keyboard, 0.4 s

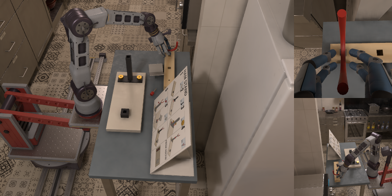R 98 1060 1263, 47 88 -2, -6 0 -100, 30, tips 18 -23 147, 18 23 147, -18 23 147, -18 -23 147. Base. Camera 1121, -1 76 65, 100 2 0

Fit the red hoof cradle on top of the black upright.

> x11 thumb 0 7 0 index 0 -6 0 middle 0 -6 0 ring 0 6 0
